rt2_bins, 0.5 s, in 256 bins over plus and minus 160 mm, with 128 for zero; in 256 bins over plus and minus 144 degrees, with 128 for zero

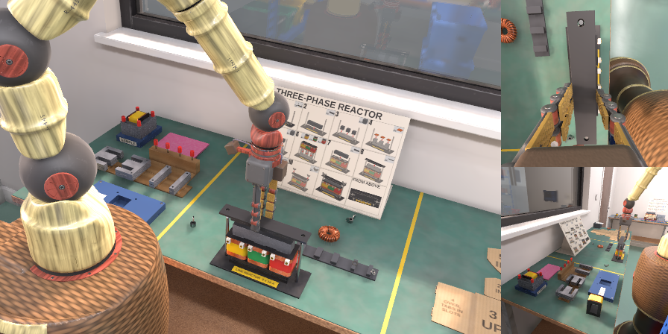R 344 -262 164, 1 0 -100, -100 -4 -1, 37. Base. Camera -445 -601 878, 75 35 -56, 46 -89 6

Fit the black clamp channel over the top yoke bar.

0 128 128 117 128 128 128 255 128 128 128
